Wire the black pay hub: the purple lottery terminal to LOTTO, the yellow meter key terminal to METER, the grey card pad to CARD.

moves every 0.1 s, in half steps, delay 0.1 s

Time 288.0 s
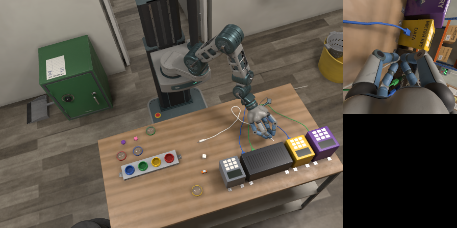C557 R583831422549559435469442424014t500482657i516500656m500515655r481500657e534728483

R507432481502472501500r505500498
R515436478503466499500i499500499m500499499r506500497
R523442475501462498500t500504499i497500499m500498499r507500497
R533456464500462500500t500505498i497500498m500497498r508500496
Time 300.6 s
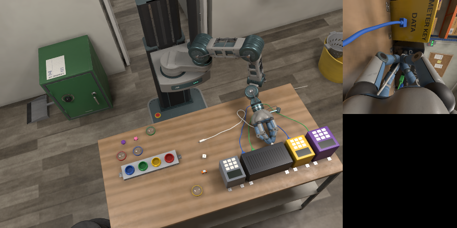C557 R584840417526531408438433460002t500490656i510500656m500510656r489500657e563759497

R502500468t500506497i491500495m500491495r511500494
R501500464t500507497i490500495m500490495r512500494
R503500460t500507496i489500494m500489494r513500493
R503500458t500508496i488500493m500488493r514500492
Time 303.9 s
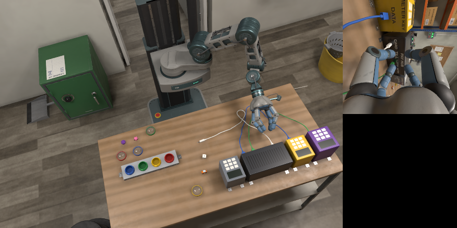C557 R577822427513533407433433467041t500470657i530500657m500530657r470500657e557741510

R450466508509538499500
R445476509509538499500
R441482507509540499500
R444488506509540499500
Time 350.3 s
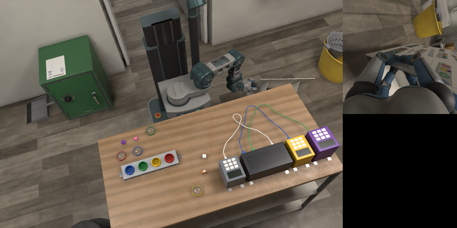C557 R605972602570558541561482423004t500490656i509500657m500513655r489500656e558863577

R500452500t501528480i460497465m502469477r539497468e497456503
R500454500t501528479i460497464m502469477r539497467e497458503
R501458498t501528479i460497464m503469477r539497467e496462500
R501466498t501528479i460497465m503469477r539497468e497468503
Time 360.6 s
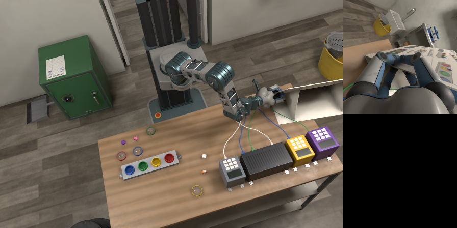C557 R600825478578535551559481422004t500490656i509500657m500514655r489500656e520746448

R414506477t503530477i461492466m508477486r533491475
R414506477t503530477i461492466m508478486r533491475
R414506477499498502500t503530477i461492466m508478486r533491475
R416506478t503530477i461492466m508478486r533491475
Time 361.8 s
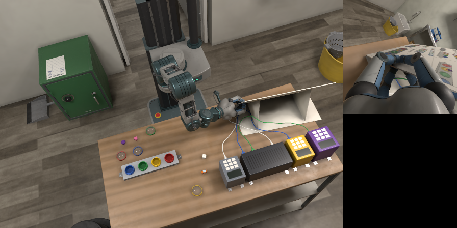C557 R551825464575539553563482424004t500490656i509500657m500513655r489500656e480740435

R416508478499496504500t503530477i461491466m509479487r533490476
R416508478500496504500t503530477i461491466m509479487r533490476
R416508478500494504500t503530477i461491466m509479487r533490476
R416510478t503530477i461491466m509479487r533490476
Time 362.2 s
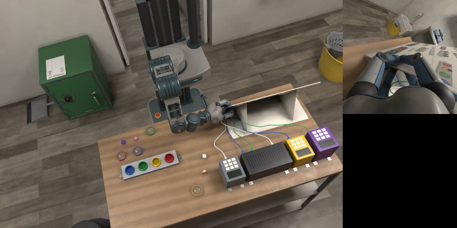C557 R534825460573541555565482426004t500490656i509500657m500513655r489500656e467739434

R414510477499496504500t503530477i461491466m509479487r533490476
R414510477499496504500t503530477i461491466m509479487r532490476
R425510473t503530477i461491466m509479487r532490476
R445510464499498502500t503530477i461491466m509479487r532490476
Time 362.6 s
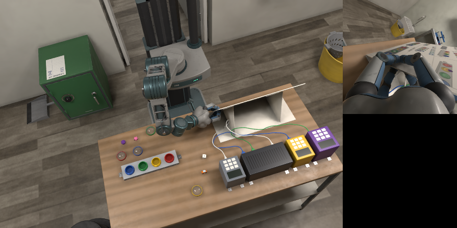C557 R517825455571542557568482429004t500490656i509500657m500513655r489500656e453739434

R468508451497500501500t503530477i461491466m509479487r532490476
R487508439497500503500t503530477i461491466m509479487r532490476
R498508435497502503500t503530477i461491466m509480487r532490476
R505506438495502502500t503530477i461491466m510480487r532490476
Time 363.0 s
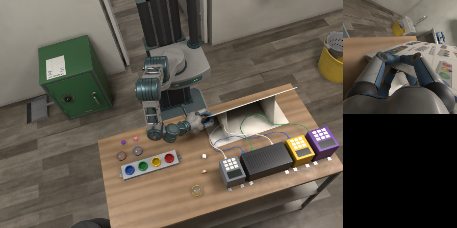C557 R510825447570543557569481430004t500490656i509500657m500513655r489500656e448741433

R507506443t503530477i461491466m510480487r532490476
R507506454t503530477i461491466m510480487r532490476
R507506464498502499500t503530477i461491466m510480487r532490476
R505506472t503530477i461491466m510480488r532490476
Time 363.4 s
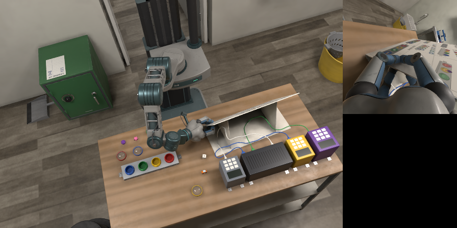C557 R511825435570545556569480431004t500490656i509500657m500513655r489500656e449745430

R504506478t503530477i461491466m510480488r532489477
R502506488499502502500t503530477i461491466m510480488r532489477
Rt503530477i461491466m510480488r532489477
Rt503530477i461491466m510480488r532489477
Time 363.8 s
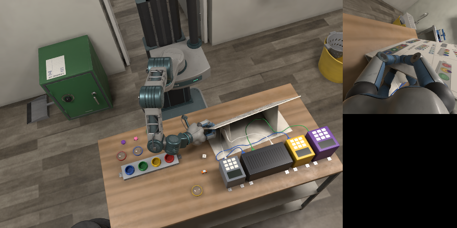C557 R512825432570545555569479431004t500490656i509500657m500514655r489500656e450748429

Rt503530477i461491466m510480488r532489477
Rt503530477i461491466m510480488r532489477
R501506498500500504500t502525482i466494472m505483490r528493481
Rt501510494i486497492m503494497r511497494
Rt500499500i501500500m500501500r499500500
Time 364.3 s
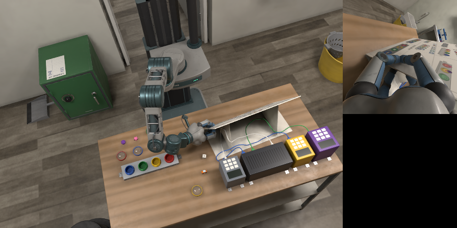C557 R512825432569546556569479431004t500490656i509500657m500514655r489500656e450747429

Rt500497500i503500500m500503500r497500500
Rt500496500i504500500m500505500r495500500
Rt500484500i519500499m500517501r484500500
Rt500476500i527500498m500523501r476500500
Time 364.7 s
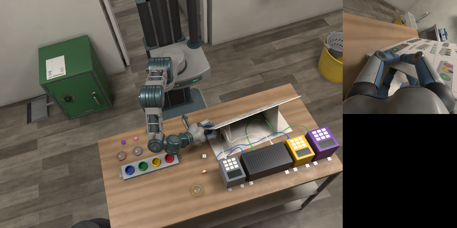C557 R512825431569547555569480431014t500485656i514500658m500518656r484500657e450747429

Ri520500499m500515501r483500500
Rt500492500i508500500m500505500r492500500
Rt500500501m500499501
hold
hold
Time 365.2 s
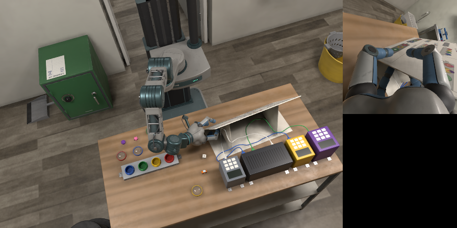C557 R512826431569547555569480431051t500465657i535500657m500535657r465500657e450747429

hold
hold
R481498493
R461494485
R440488479498502499500
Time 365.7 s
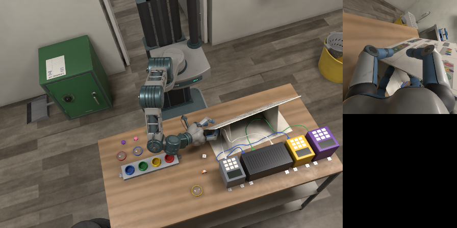C557 R509825430569547555569480431050t500465658i535500657m500534658r465500657e450747429

R429484472496504499500
R422482463486508497500
R423482455475512497500
R430480449471516497500e439470536
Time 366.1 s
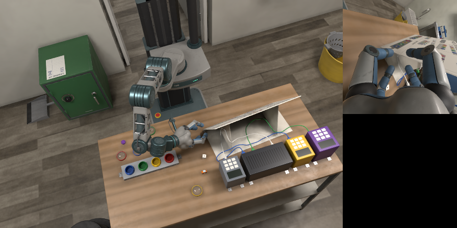C557 R495822423572549549566474429050t500465658i535500657m500534658r465500657e439747430

R440480444470516499500e449472536
R445480438469516503500
R450480435468516505500
R450480435470516505500
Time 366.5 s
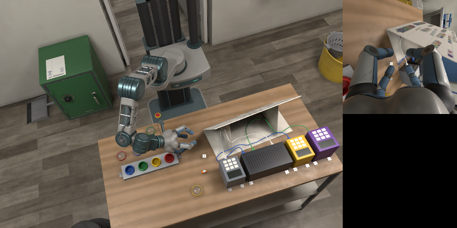C557 R482818411576558528558459430050t500465658i535500657m500534658r465500657e429741437

R448480435472514506500
R454482441477512508500
R464486454484508507500
R480490473490504503500
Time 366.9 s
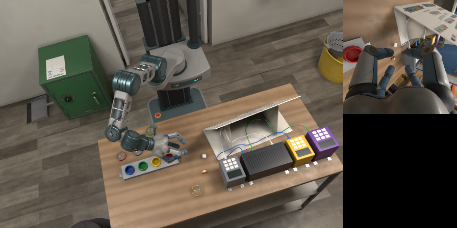C557 R472815398575566510554449433050t500465658i535500657m500534658r465500657e424737442

hold
R501500498
hold
hold
R480504524500508500500t500488500i512500501m500513500r488500501
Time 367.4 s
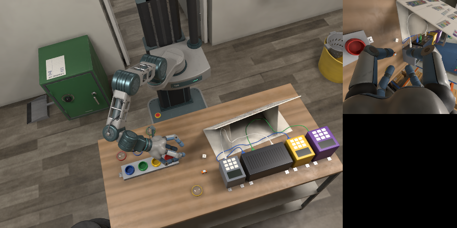C557 R470814395575566507553447434050t500465658i535500657m500534658r465500657e423737442

R456508552500518500500t500476500i524500501m500524500r476500501
R435508573499526502500i522500500m500522500r478500500
R429510582501532503500
R428512586502536501500
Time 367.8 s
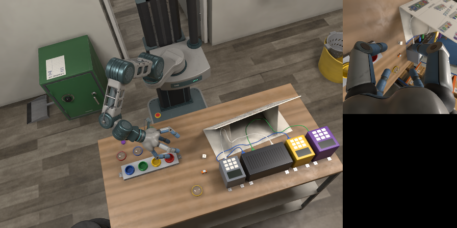C557 R461815406575566497544447427093t500443658i556500658m500555658r444500658e418729452

R425512589502538501500
R425512587502538501500
R430512586502538501500
R430512586502538501500
